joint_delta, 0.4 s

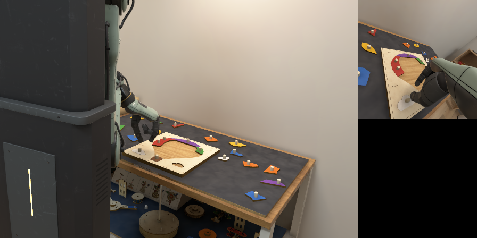R joints -28 -6 122 -42 -107 71, 448 44 80, 3 -4 -100, 51 -86 5, 9, tips 19 36 148, 21 76 151, 8 52 89, -13 49 79. Torso joints 643. Base. Camera -655 -477 579, 89 32 -32, 36 -93 8

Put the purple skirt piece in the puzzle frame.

R651561443513514486499t500500500i500500500m500500500r500499499
